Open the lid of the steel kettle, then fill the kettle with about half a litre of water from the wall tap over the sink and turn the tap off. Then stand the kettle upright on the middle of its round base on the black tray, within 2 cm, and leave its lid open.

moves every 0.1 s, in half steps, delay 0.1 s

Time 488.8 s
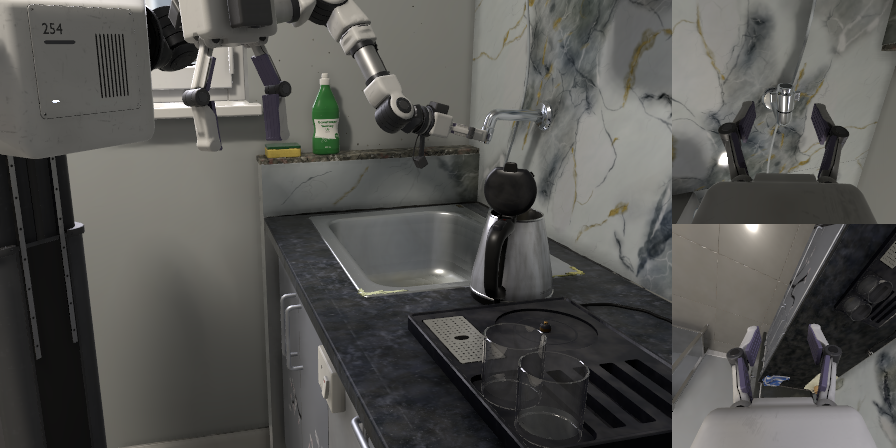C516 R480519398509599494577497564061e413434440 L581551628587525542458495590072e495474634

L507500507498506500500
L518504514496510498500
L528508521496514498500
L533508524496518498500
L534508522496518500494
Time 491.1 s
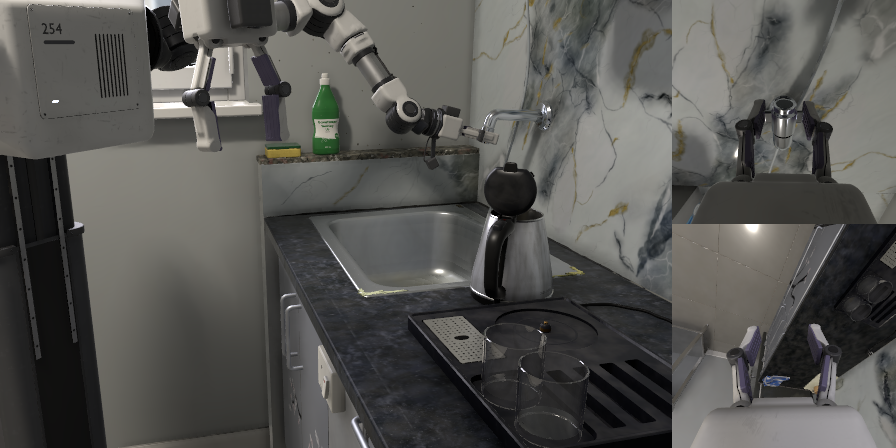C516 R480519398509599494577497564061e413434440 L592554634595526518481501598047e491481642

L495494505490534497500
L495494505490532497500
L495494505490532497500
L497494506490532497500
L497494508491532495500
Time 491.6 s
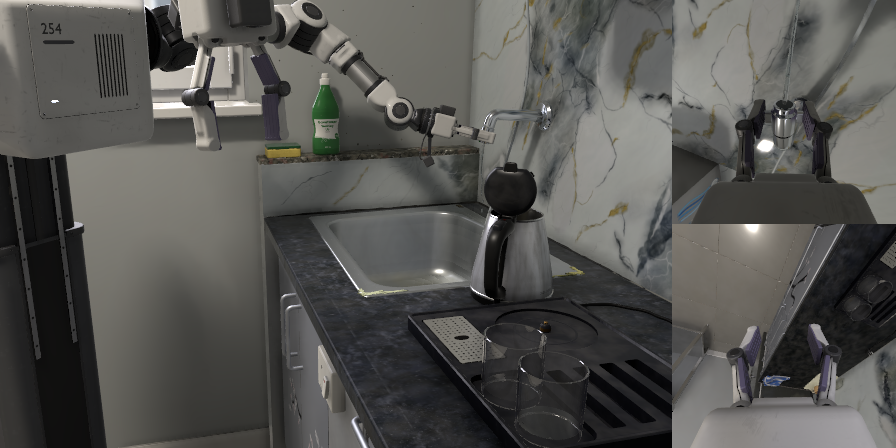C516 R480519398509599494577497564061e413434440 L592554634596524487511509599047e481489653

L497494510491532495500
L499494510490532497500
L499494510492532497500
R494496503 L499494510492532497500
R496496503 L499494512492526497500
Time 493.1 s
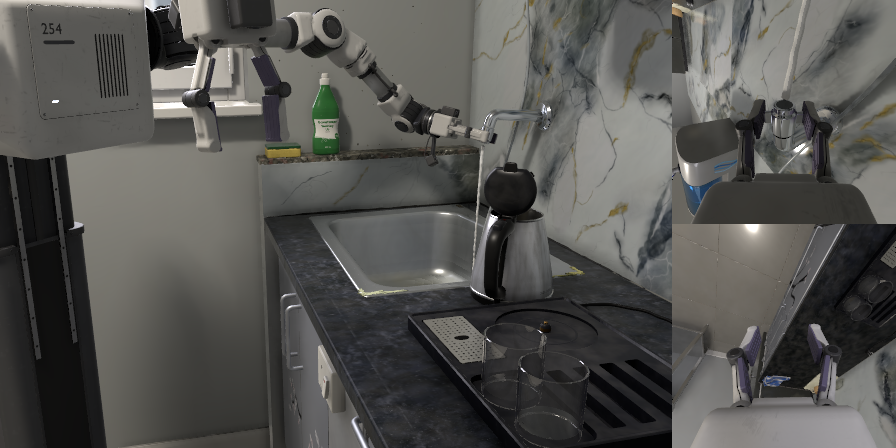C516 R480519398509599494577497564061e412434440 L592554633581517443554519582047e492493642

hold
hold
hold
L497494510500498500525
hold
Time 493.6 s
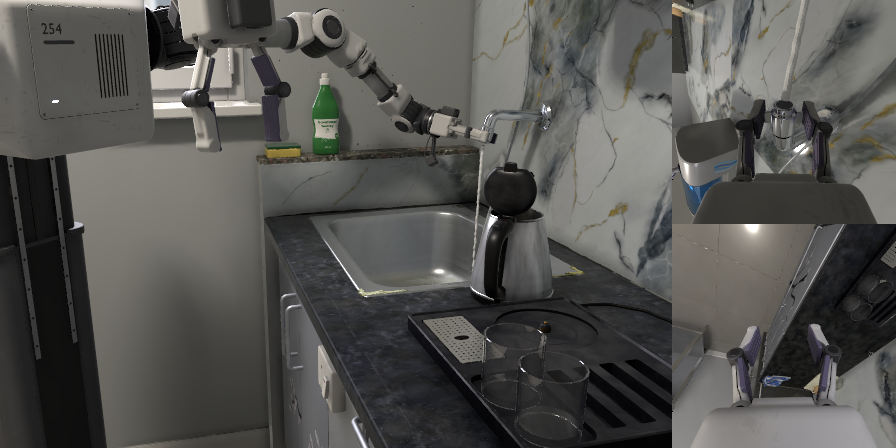C516 R480519398509599494577497564061e412434440 L592554633581517443554519582047e492493642

hold
L496496500
L495496493500498498500
L491496493498494496500
L484496498497490492500
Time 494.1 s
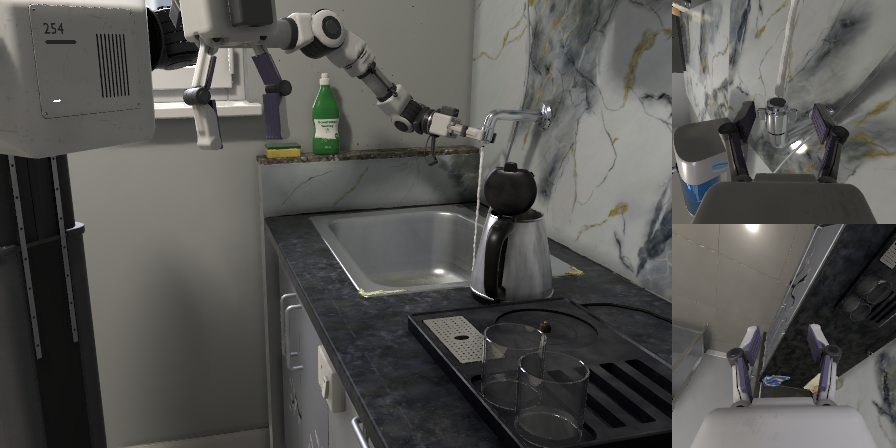C516 R480519398509599494577497564061e412434439 L592554635581517444553519583072e492493643

L475498507497482488500
R497496506 L467504510496476483500
L462512501498476486500
L459524487499480490497
L460538467504488498500
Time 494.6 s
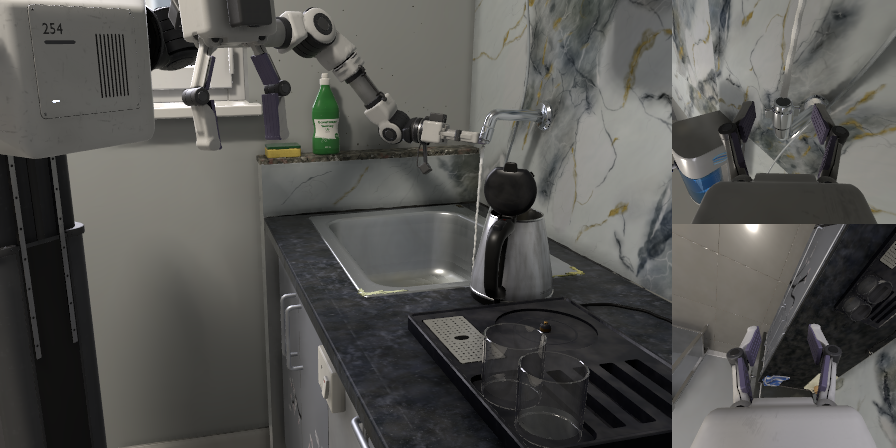C516 R480519399509599494577497564061e412434440 L587556636590507458541516590072e486493649

L462548447507496507495
L467550421506504515500
L469546404506508519500
L473536394506510519500
L475528388506512517496
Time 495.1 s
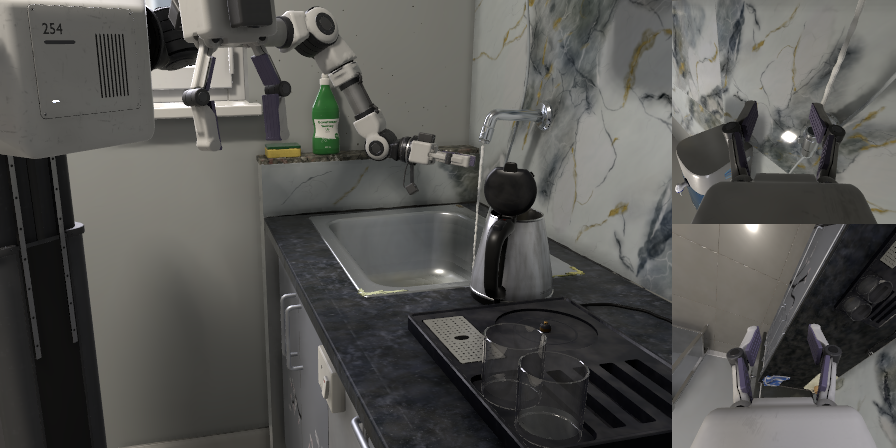C516 R480519398509599494577497564061e413434440 L579568621591514461537515592067e489492646

L477520386504514517500
R496500498 L478518384504514517500
L476514384504512517500
L474512386504512517495
R496498500 L471510388506510515500
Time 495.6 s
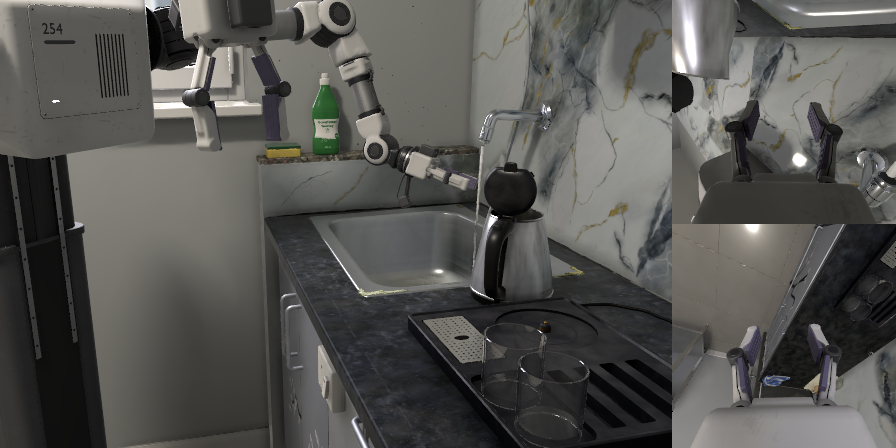C516 R480519398509599494577497564061e413434440 L573574592584529453544517588063e499486631

L467510387506512515500
L465508387508510515500
L463508389510510515496
L461510390512510514500
L457512392514510514500
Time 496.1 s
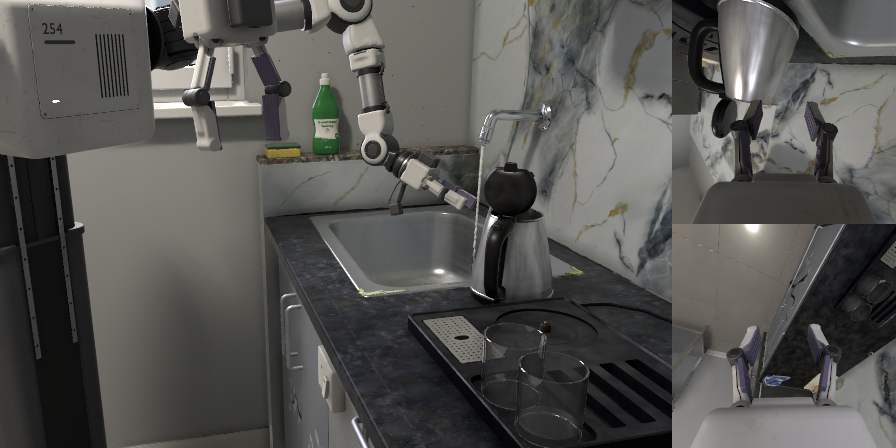C516 R480519398509599494577497564061e412434440 L566577564575543449549517586054e507479609

L455512392517510512497
L457512392519508510495
L459514392521508509500
L469514391521506507500
L489514394522504503500
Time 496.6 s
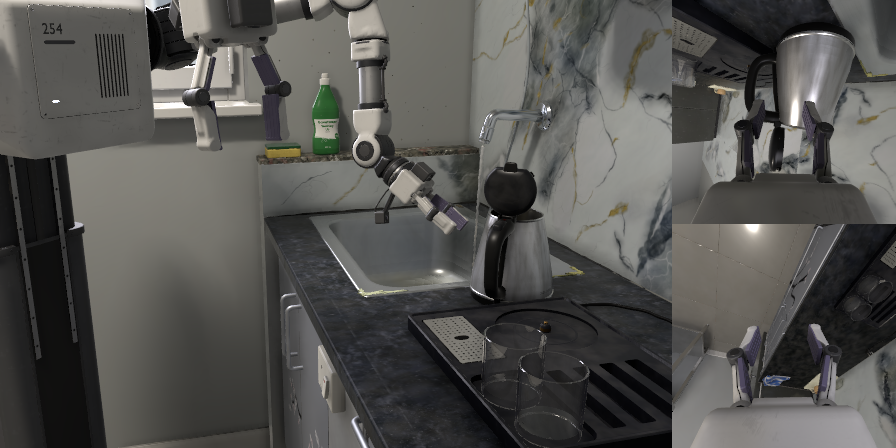C516 R480519398509599494577497564061e412434440 L556581536566557452553509584049e509473576

L508512400520502500497
L519506428514500500500
L519500456508498499500
L512498483
hold
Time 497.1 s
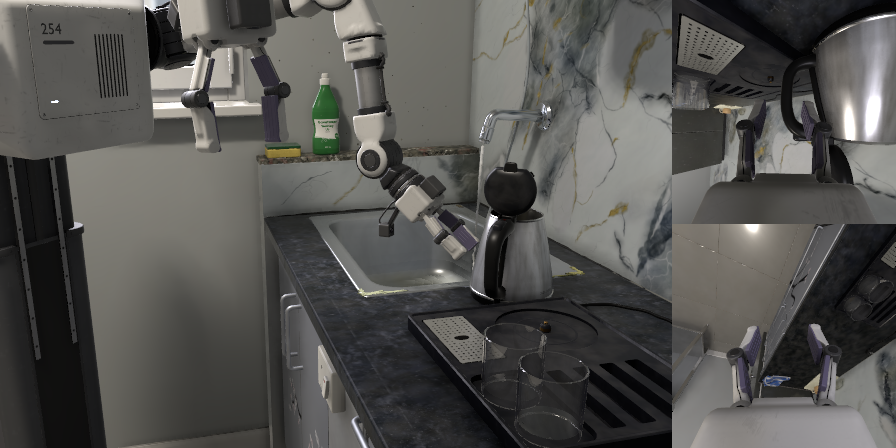C516 R480519398509599494577497564061e412434440 L557584515565565460554497584046e502473550

L500498502
hold
hold
hold
hold
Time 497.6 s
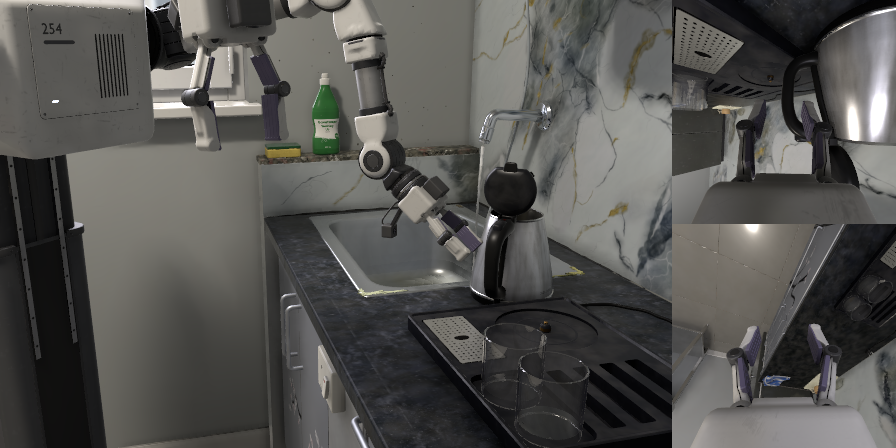C516 R480519398509599494577497564061e412434440 L558584514565565460554497584046e502474549

L502502500500502498500
L510508497
L523518493500504500500
L532524488500508500500
L532526486504512497500
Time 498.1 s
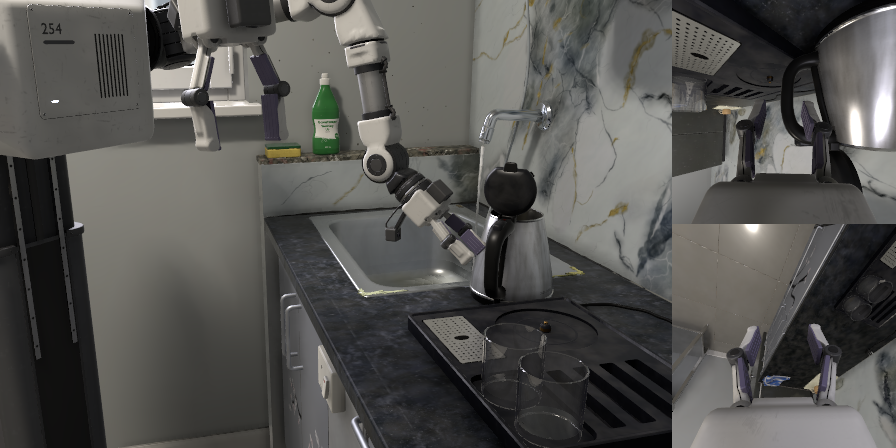C516 R480519398509599494577497564061e412434440 L560586513565564459555497583046e503477549

L528522487509514493500
L522518489515518490500
L516512488520520486497
L511508491518518486500
L509506493513514490500
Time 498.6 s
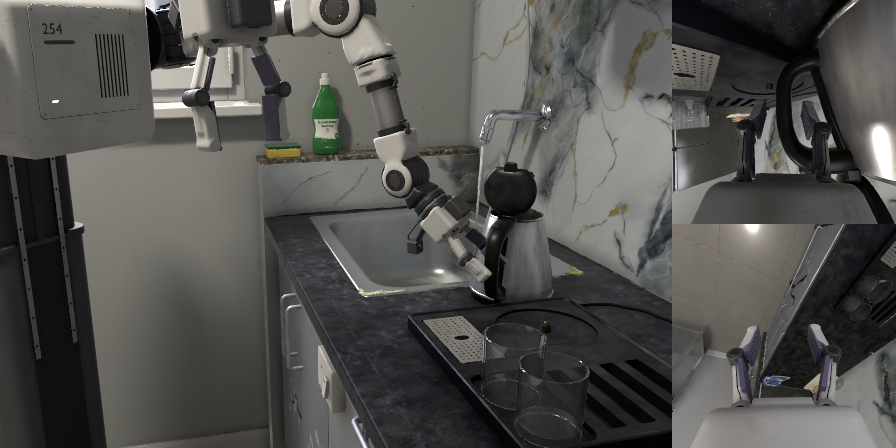C516 R480519398509599494577497564061e412433440 L567593510563564457566485574043e504485548

L504504497509508495500
hold
hold
L496496502500500498480
hold
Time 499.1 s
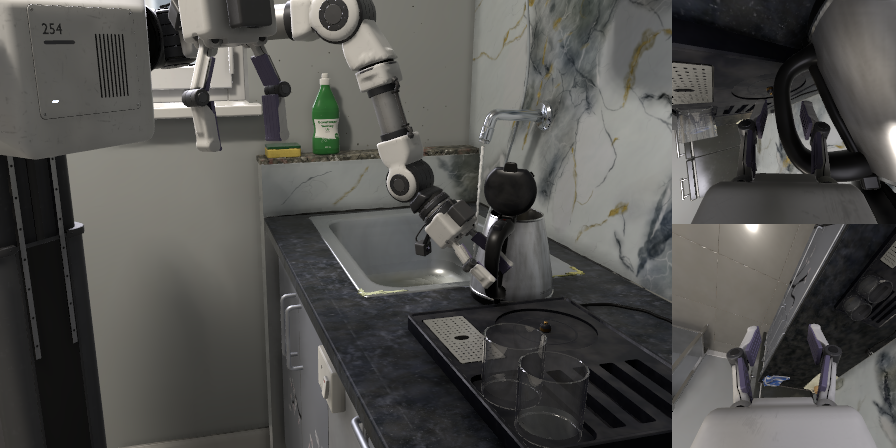C516 R480519398509599494577497564061e412433440 L569594509563564457569477568043e504487547

hold
hold
L498496502500500500500
L498496502500500500495
L498496502502500498500
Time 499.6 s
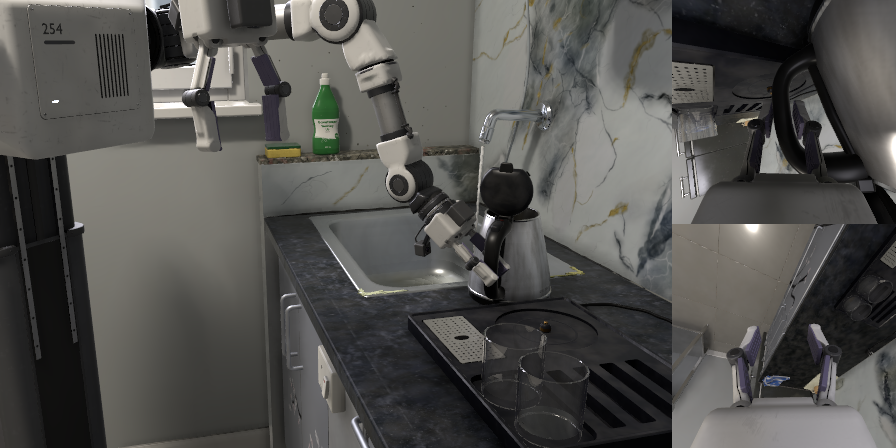C516 R480519398509599494577497564061e412433440 L569594509563564456569478569027e504487548

hold
hold
hold
hold
L500496502
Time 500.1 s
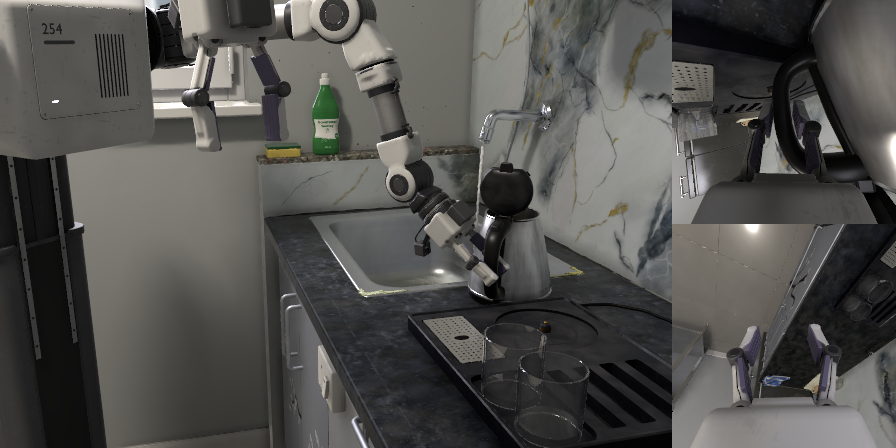C516 R480519398509599494577497564061e412433440 L569594509563564456569479569026e504487548

hold
hold
hold
L500482502502498498500
L499466508502494498500
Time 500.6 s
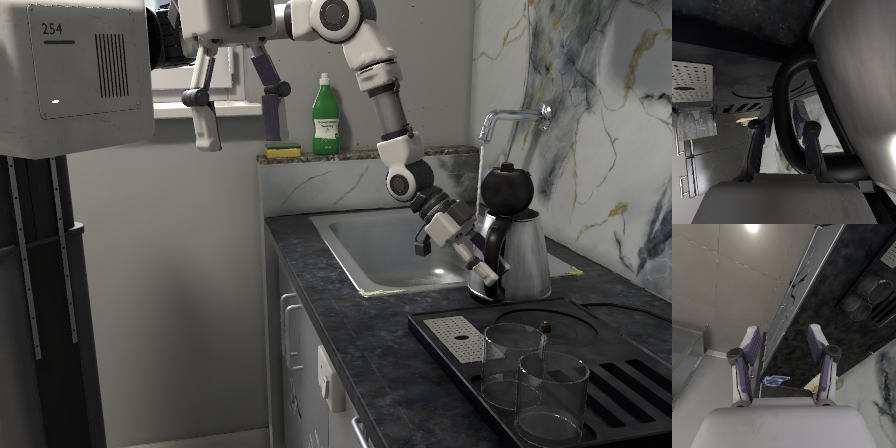C516 R480519398509599494577497564061e412433440 L569594509563564456570479569026e504487548

L499458528504490498500
L495460554504488498500
L498472586504486498500
L501484611504484498500
L501490623502484496500
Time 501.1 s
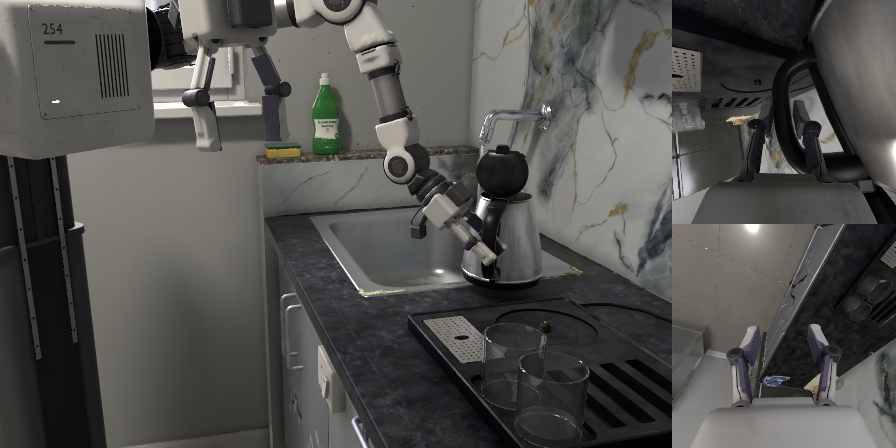C516 R480519398509599494577497564061e412433440 L569587519566565461564480574026e506478554

L503490623501484494500
L503496621501482494500
L501506621502480496500
L496522618506480501500
L492536616509480505500
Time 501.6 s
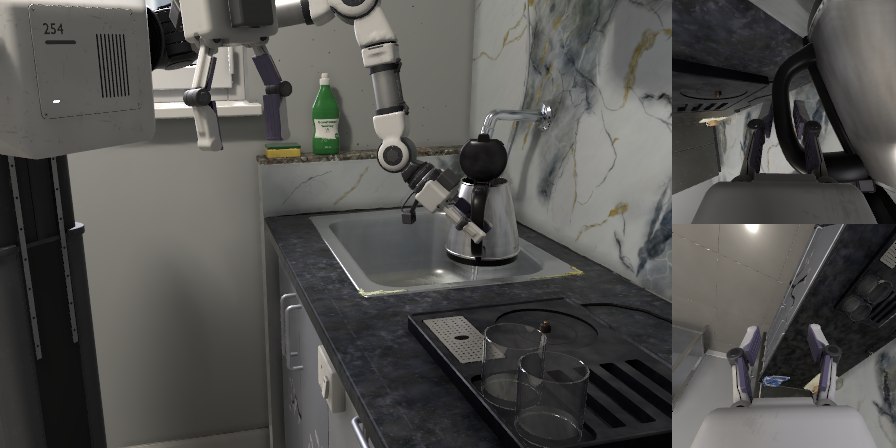C516 R480519398509599494577497564061e412433440 L571587549572563470552480583027e510477579

L487546611511482509500
L481550610511482511500
L473554608512482514500
L471554603512484514500
L484548597512486516500
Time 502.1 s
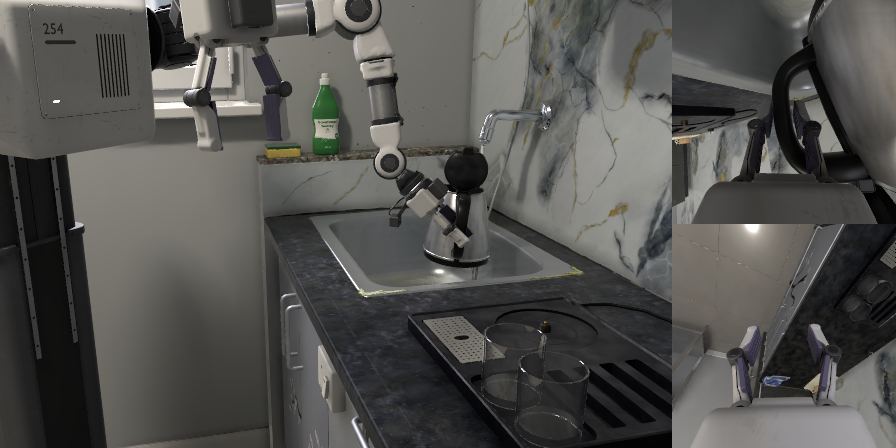C516 R480519398509599494577497564061e412434440 L568599577570570484540480589027e510484596

L503540589510490513500
L535528577509494509500
L557516563507496507500
L555504543
L537498527508500501500
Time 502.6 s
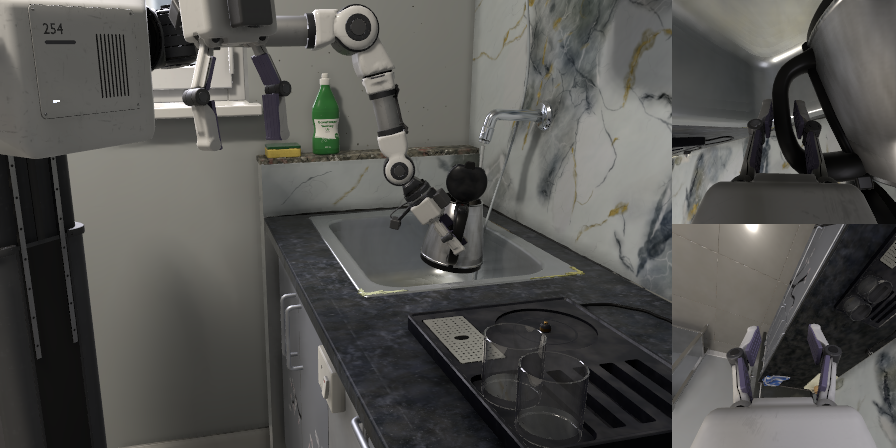C516 R480519398509599494577497564061e412434440 L572609598562578492536481592027e510493605

L517496512
hold
hold
L498494502
L500494502506500497500
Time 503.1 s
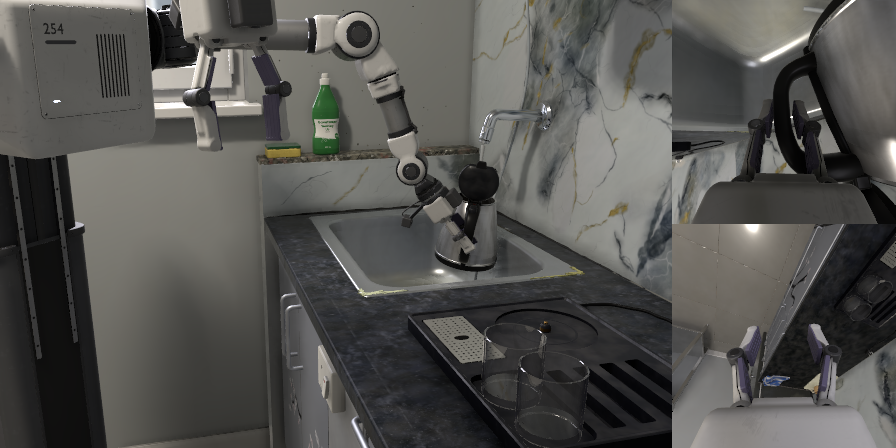C516 R480519398509599494577497564061e412434440 L577610601561579493536481591026e510495604

L500494502508500497500
hold
hold
hold
hold
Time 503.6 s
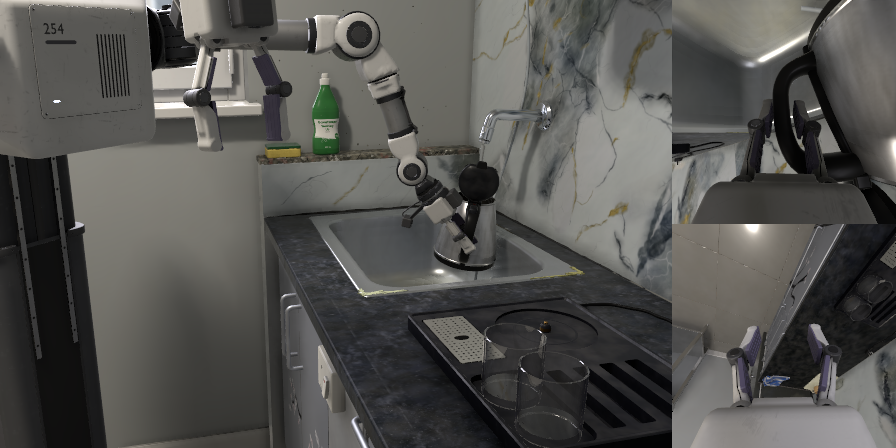C516 R480519398509599494577497564061e412434440 L578610601561579494536479591026e510495604

hold
hold
hold
L498494500506500499500
hold
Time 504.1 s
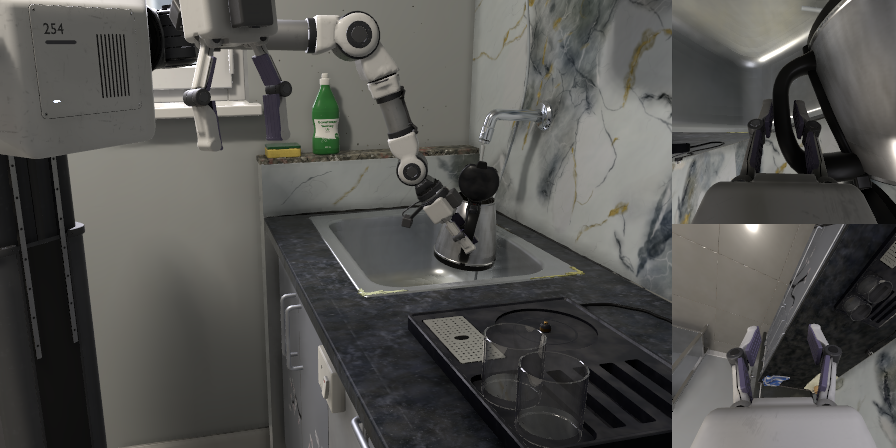C516 R480519398509599494577497564061e412434440 L578610601561579494536479591026e510495604

hold
hold
hold
hold
hold
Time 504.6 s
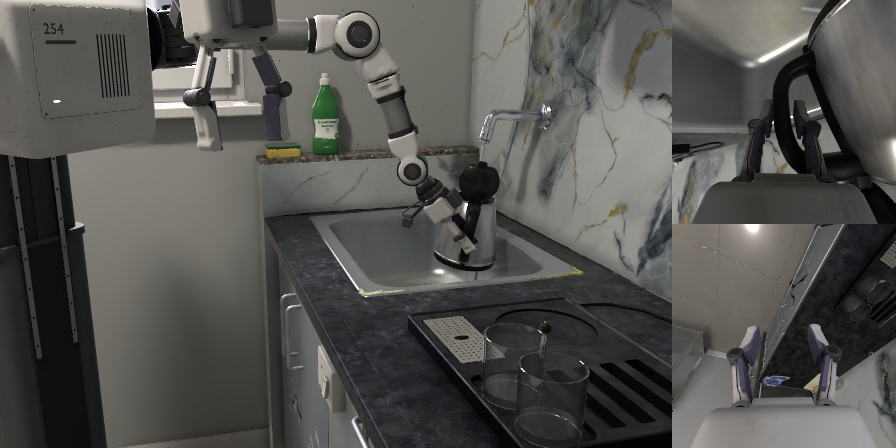C516 R480519398509599494577497564061e412434440 L578610601561579495536479591027e510495604

hold
hold
hold
hold
hold
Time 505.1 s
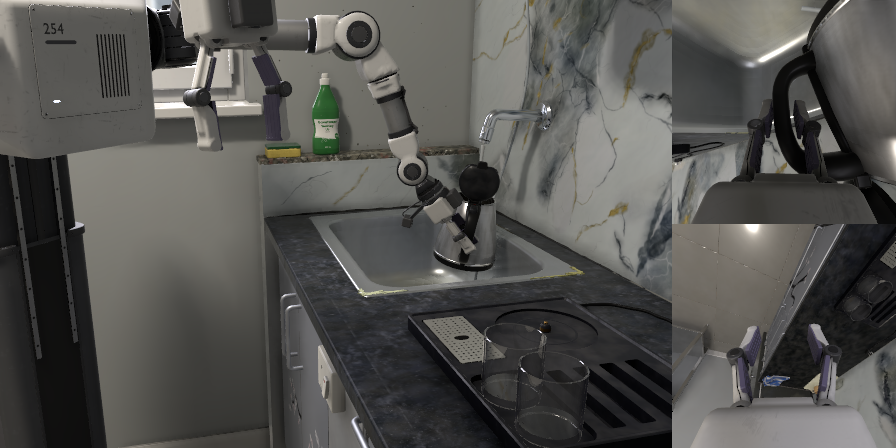C516 R480519398509599494577497564061e412434440 L578610601561579494536479591027e510495604

hold
hold
hold
hold
hold
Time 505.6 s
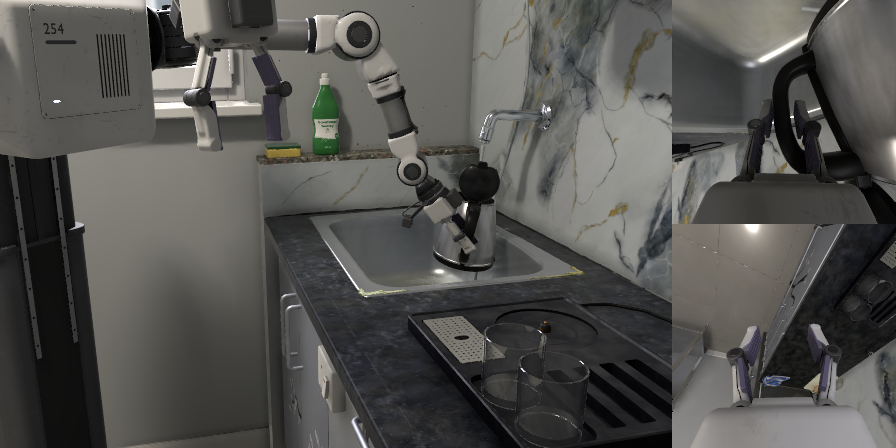C516 R480519398509599494577497564061e412434440 L578610601561579494536479591027e510495604

hold
hold
hold
hold
hold
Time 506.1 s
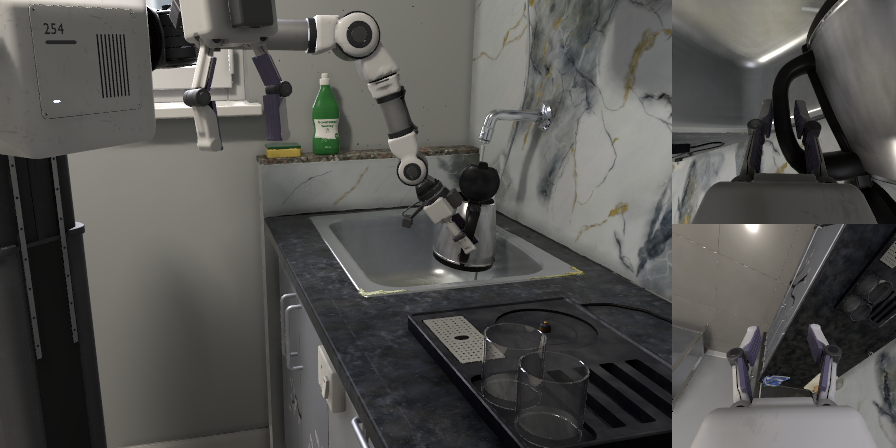C516 R480519398509599494577497564061e412434440 L578610601561579494536479591027e510495604

hold
hold
hold
hold
hold
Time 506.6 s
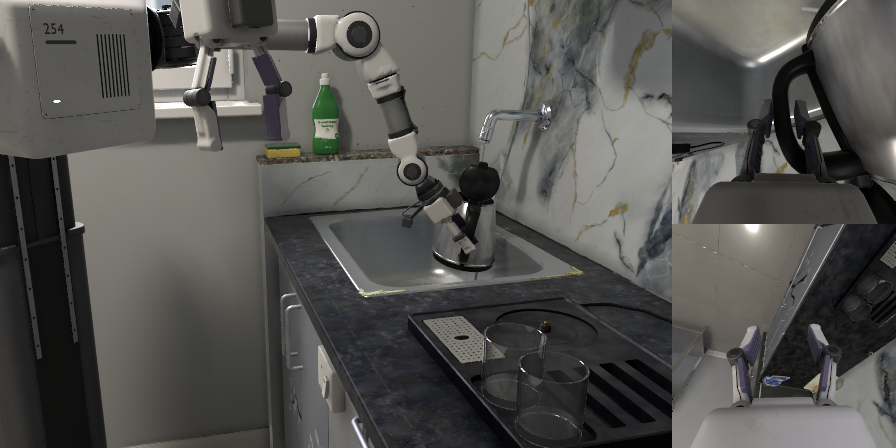C516 R480519398509599494577497564061e412434440 L578610601561579494536479591027e510495604

hold
hold
hold
hold
hold
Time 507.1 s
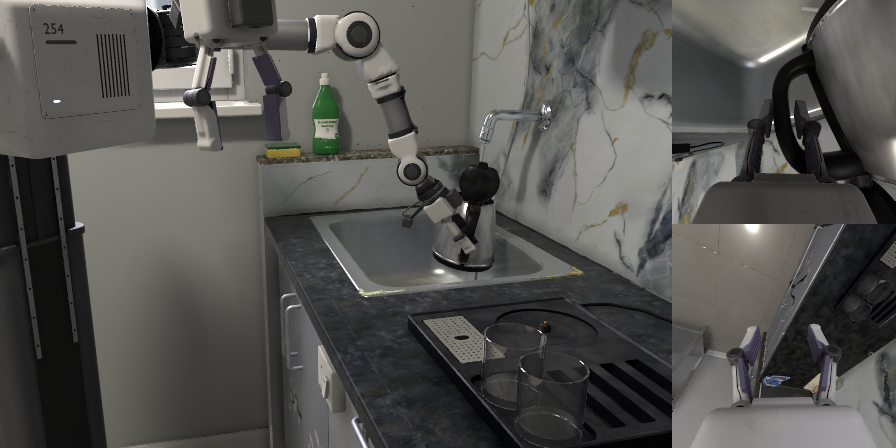C516 R480519398509599494577497564061e412434440 L578610601561579494536479591027e510495604

hold
hold
hold
hold
hold
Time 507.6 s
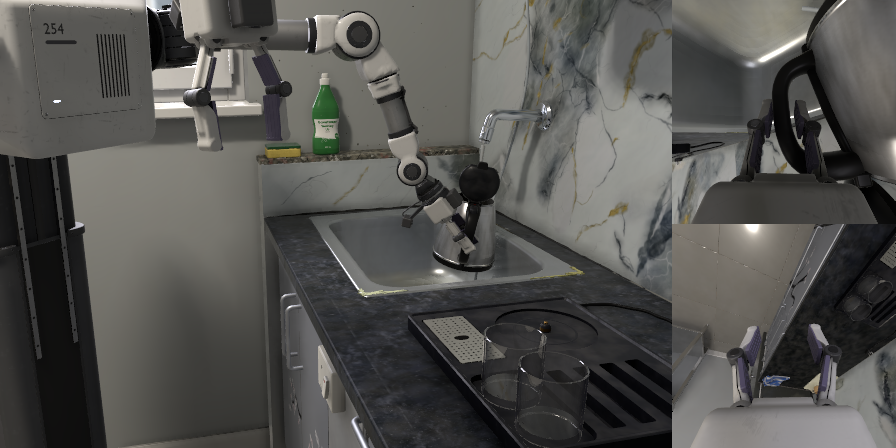C516 R480519398509599494577497564061e412434440 L578610601561579494536479591027e510495604

hold
hold
hold
hold
hold
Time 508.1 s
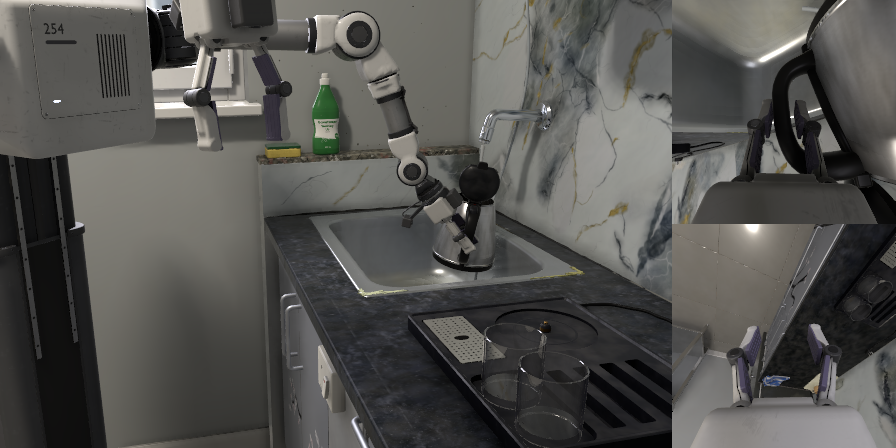C516 R480519398509599494577497564061e412434440 L578610601561579494536479591027e510495604

hold
hold
hold
hold
hold
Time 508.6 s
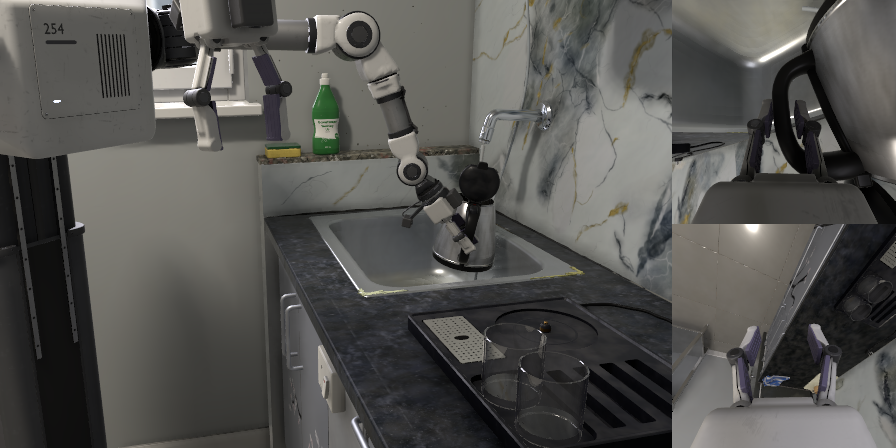C516 R480519398509599494577497564061e412434440 L578610601561579494536479591027e510495604

hold
hold
hold
hold
hold
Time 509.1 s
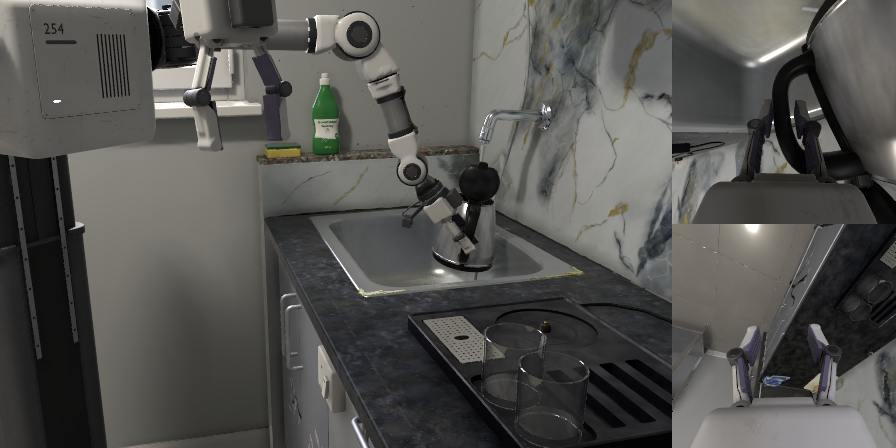C516 R480519398509599494577497564061e412434440 L578610601561579494536479591027e510495604

hold
hold
hold
hold
hold
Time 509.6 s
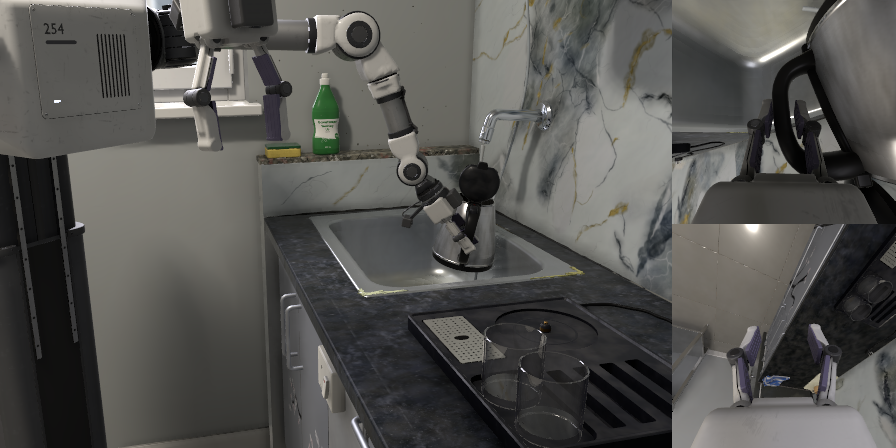C516 R480519398509599494577497564061e412434440 L578610601561579494536480591027e510495604

hold
hold
hold
hold
hold
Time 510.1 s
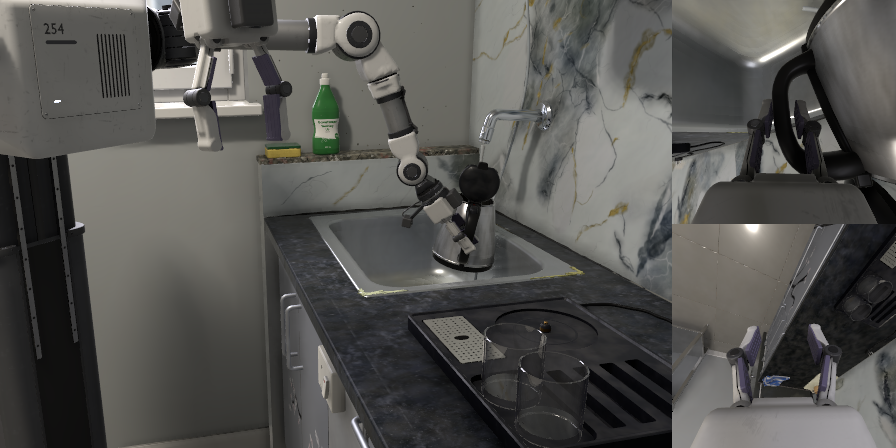C516 R480519398509599494577497564061e412434440 L578610601561579494536480591027e510495604

hold
hold
hold
hold
hold
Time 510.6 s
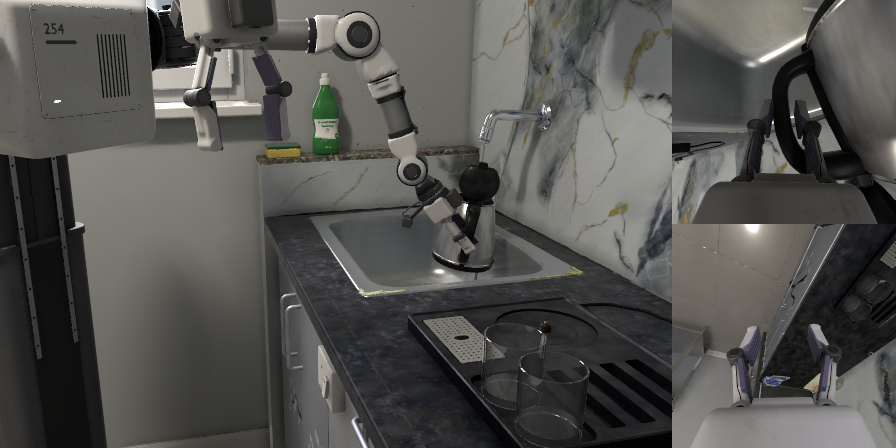C516 R480519398509599494577497564061e412434440 L578610601561579494536480591027e510495604

hold
hold
hold
hold
hold
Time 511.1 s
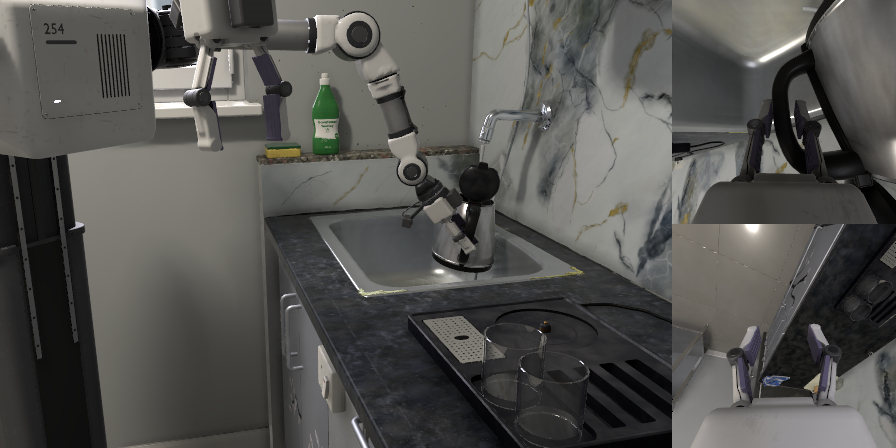C516 R480519398509599494577497564061e412434440 L578610601561579494536480591028e510495604

hold
hold
hold
hold
hold
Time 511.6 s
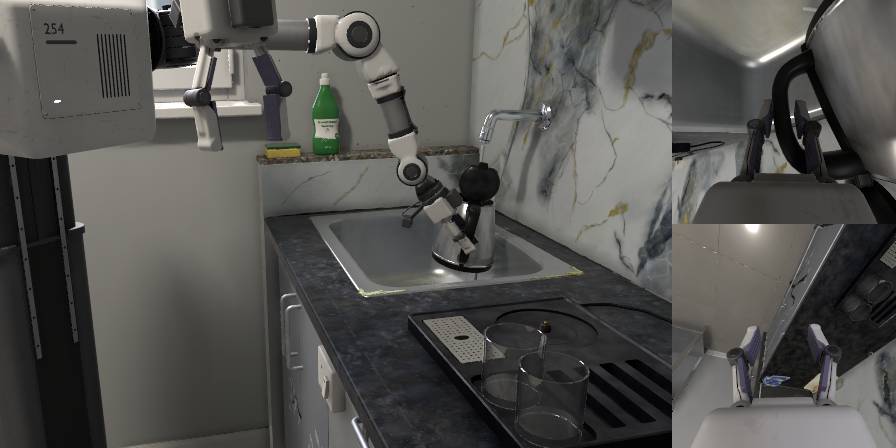C516 R480519398509599494577497564061e412434440 L578610601561579494536480591028e510495604

hold
hold
hold
hold
hold
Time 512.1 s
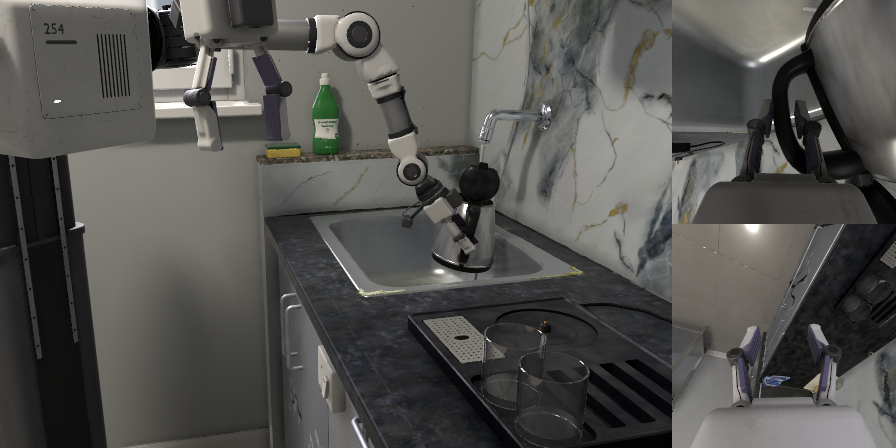C516 R480519398509599494577497564061e412434440 L578610601561579494536480591028e510495604

hold
hold
hold
hold
hold
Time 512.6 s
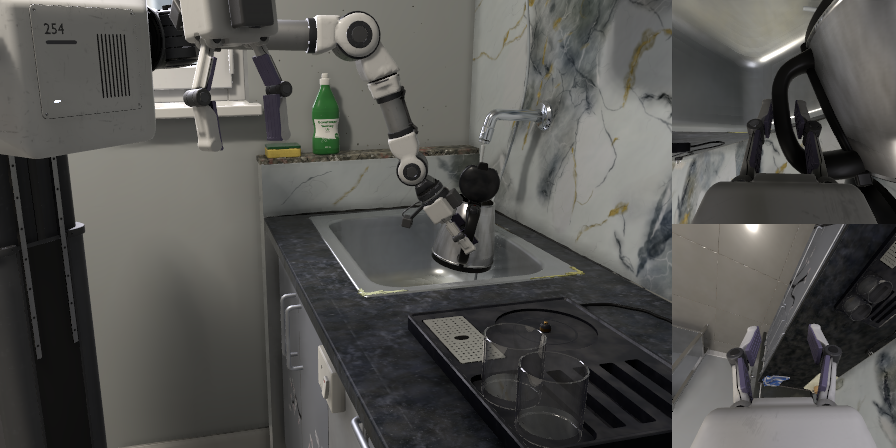C516 R480519398509599494577497564061e412434440 L578610601561579494536480591028e510495604

hold
hold
hold
hold
hold
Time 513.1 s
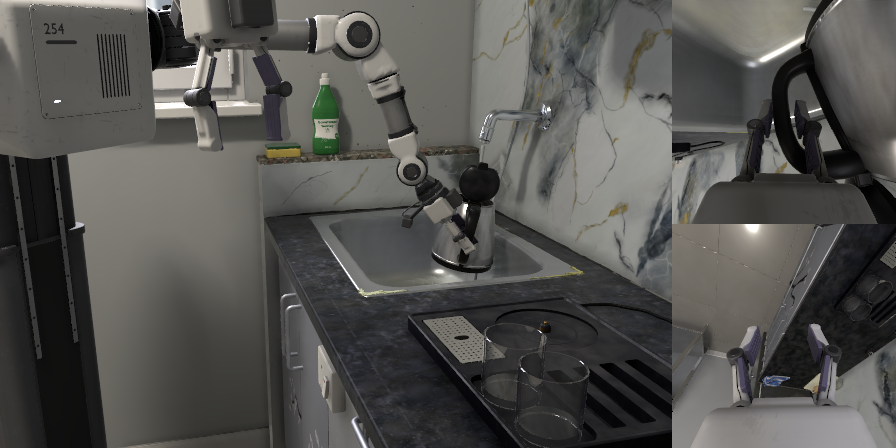C516 R480519398509599494577497564061e412434440 L578610601561579493536480591028e510495604

hold
hold
hold
hold
hold
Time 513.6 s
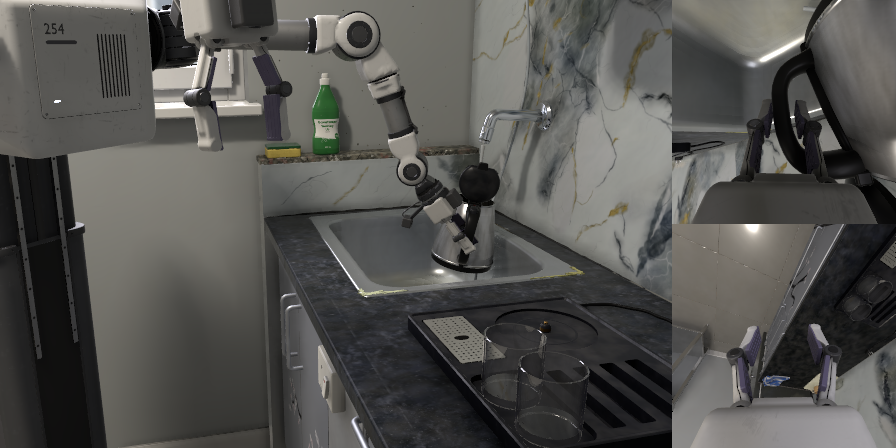C516 R480519398509599494577497564061e412434440 L578610601561579493536480591028e510495604

hold
hold
hold
hold
hold
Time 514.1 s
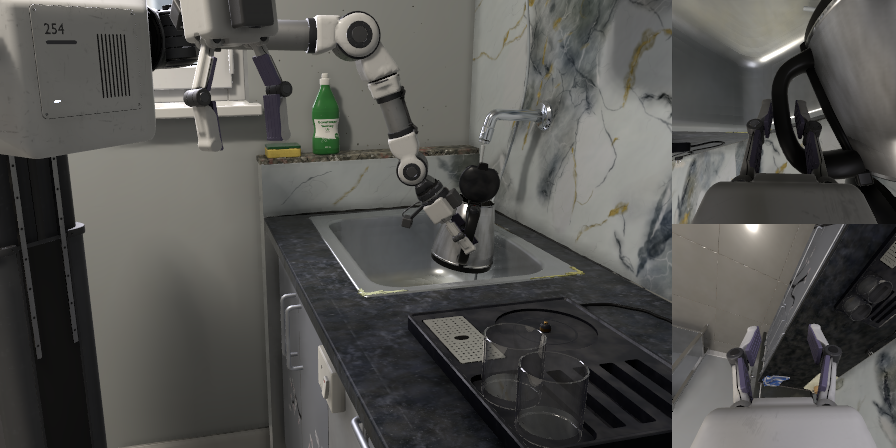C516 R480519398509599494577497564061e412434440 L578610601561579493536480591028e510495604

hold
hold
hold
L490492499510498499500
L481490494510498501500
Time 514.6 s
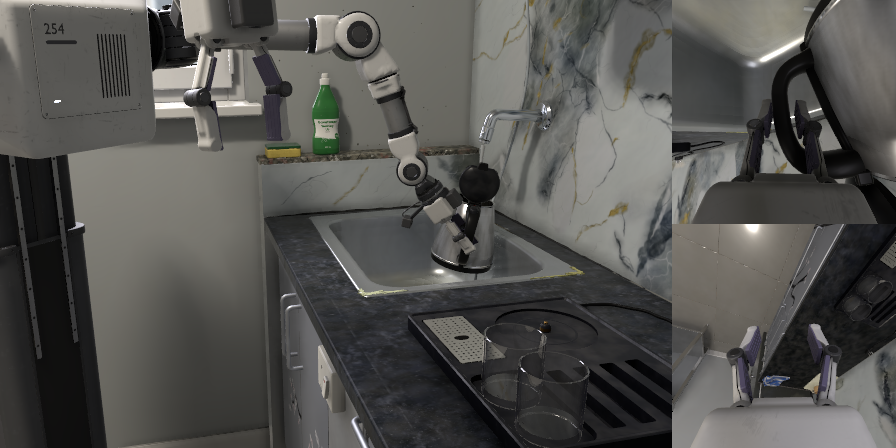C516 R480519398509599494577497564061e412434440 L578610601561579493536480591028e510495604

L466488484510494503500
L453488474511492507500
L448480461511492507500
L453474452509494507500
L471466442508498501500
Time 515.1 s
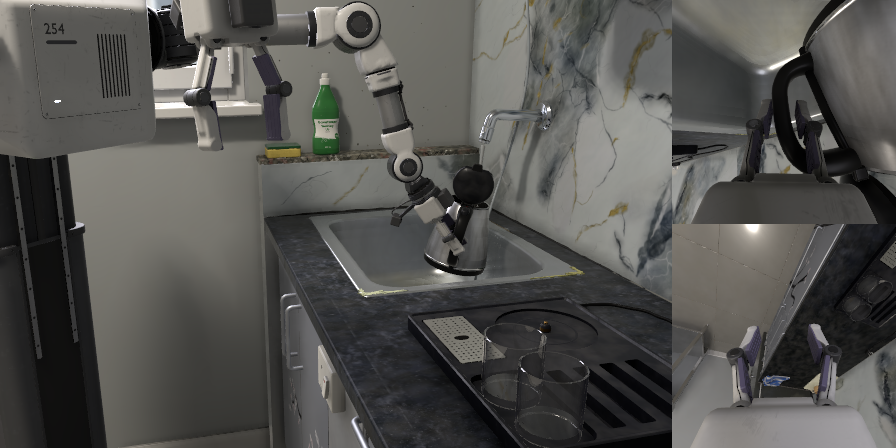C516 R480519398509599494577497564061e412434440 L569609596557582498532480593030e510490602

L488458432507502495500
L505450424505506489500
L512446419504508486500
L516444417502508484500
L512444417502510484500
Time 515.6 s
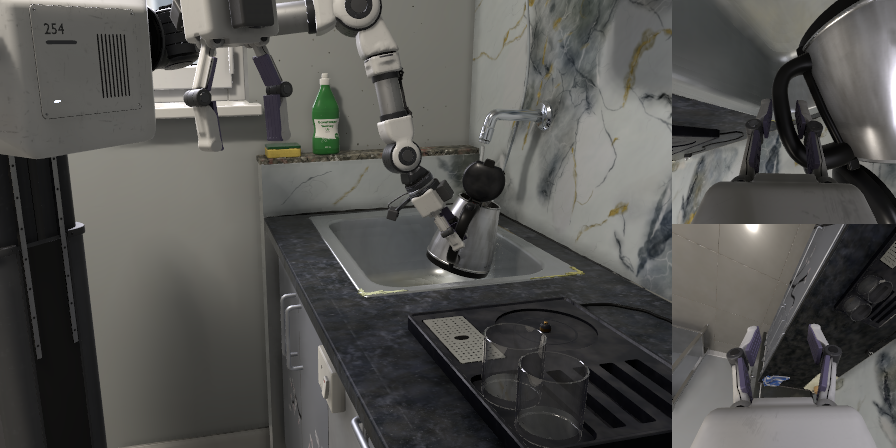C516 R480519398509599494577497564061e412434440 L568600579558581496533481592030e510481593

L508444414502510484500
L504448414502512486500
L500454413501512488500
L497460409503514490500
L495472407505514495500
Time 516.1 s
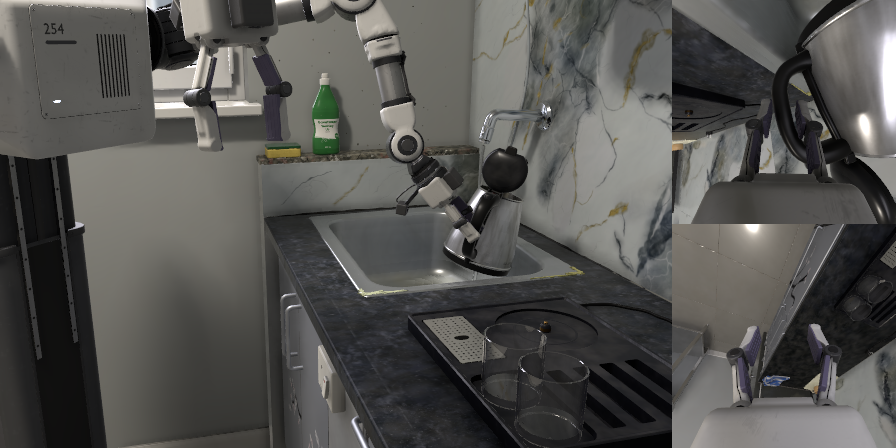C516 R480519398509599494577497564061e412433440 L570589557564576487539483590030e509474579

L493482405506516497500
L490490400506518499500
L492492400506518501500
L496494401506518501500
L499492405504518498500
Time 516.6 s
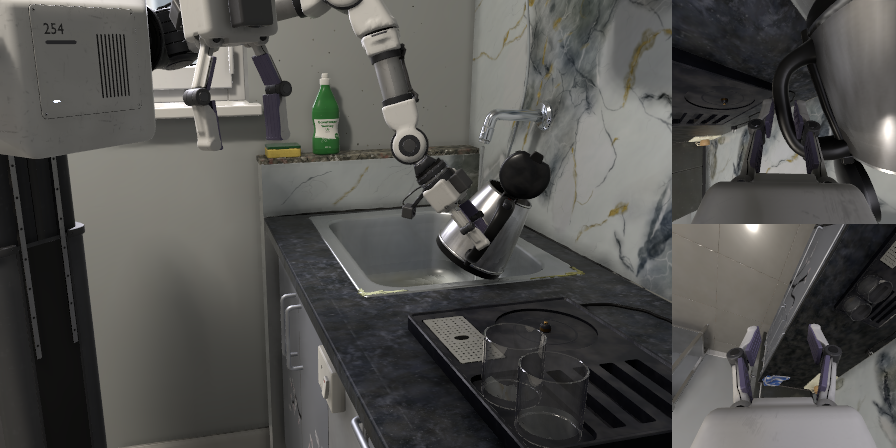C516 R480519398509599494577497564061e412433440 L570586533562576481550481584026e506473560

L501492411502518496500
L497496425502514496500
L496512451502510496500
L497526477500506496500
L495534495498504500500
